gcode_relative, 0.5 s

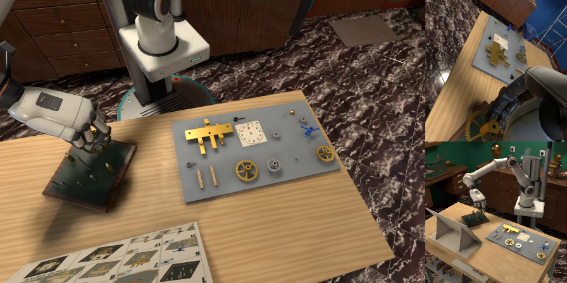R 431 -376 101, 0 0 -100, 56 83 0, 14, tips 21 47 176, 34 82 178, 9 82 178, -14 61 80, -31 59 72. Base. Camera 870 -300 661, -38 30 -87, 55 83 5

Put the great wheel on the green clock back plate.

G91 G1 X12.5 Y-14.3 Z-0.4 A1.0 B-0.5 C0.0 S0.0
M100 (thumb) 1.0 0.6 -0.2
